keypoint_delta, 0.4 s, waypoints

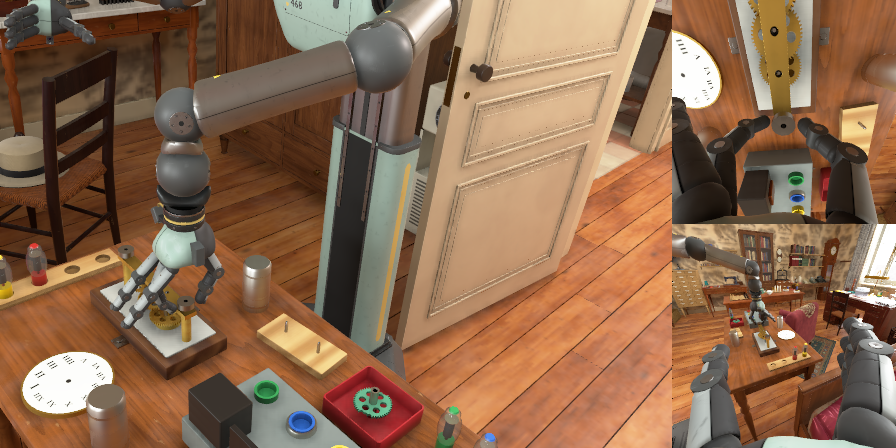R -535 434 1332, 35 7 -93, -93 -8 -35, 126, tips 0 -75 145, 23 74 147, 0 74 147, -23 74 147. L -170 675 829, 0 100 0, 82 0 58, 32, tips 0 25 145, 23 -103 129, 0 -24 147, -23 -103 129. Base. Camera 791, 5 52 85, 99 -10 0

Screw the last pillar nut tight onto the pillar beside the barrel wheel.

R500500500 L500500500469500514532500486t500496500i500500500m500505500r500500499 B500500500
